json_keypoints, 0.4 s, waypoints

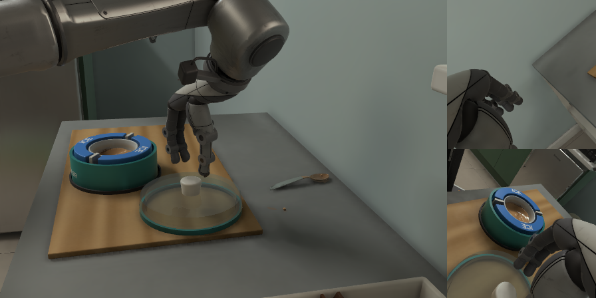R 681 -224 852, 0 0 -100, -50 87 0, 47, tips 13 19 134, 25 82 136, 7 82 136, -11 44 71. L 540 389 956, 0 0 -100, -100 0 0, 104, tips 9 10 133, 25 -112 135, 6 -113 135, -11 -113 131. Base. Camera 657 -864 1118, 11 93 -36, 99 -11 2
{"right": {"points": [680.9, -224.7, 972.3, 697.3, -253.4, 852.2, 664.0, -195.5, 852.4], "thumb": [13.4, 19.5, 134.4], "index": [25.3, 82.4, 135.6], "middle": [6.9, 82.5, 135.8], "ring": [-11.0, 43.7, 71.1]}, "left": {"points": [540.6, 388.8, 1076.4, 478.4, 388.8, 956.5, 602.1, 388.8, 956.2], "thumb": [8.8, 10.0, 133.1], "index": [24.9, -112.4, 134.9], "middle": [6.5, -112.6, 135.3], "ring": [-11.3, -113.2, 131.3]}, "base": [0.0, 0.0, 0.000]}

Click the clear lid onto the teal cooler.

{"right": {"points": [680.7, -224.5, 933.0, 697.9, -254.4, 812.9, 663.1, -193.9, 813.1], "thumb": [13.4, 17.4, 134.4], "index": [25.3, 83.0, 135.6], "middle": [6.9, 83.1, 135.8], "ring": [-11.0, 43.8, 71.1]}, "left": {"points": [540.2, 388.7, 1076.5, 478.3, 388.6, 956.5, 602.0, 388.7, 956.4]}, "base": [0.1, 0.0, 0.000]}
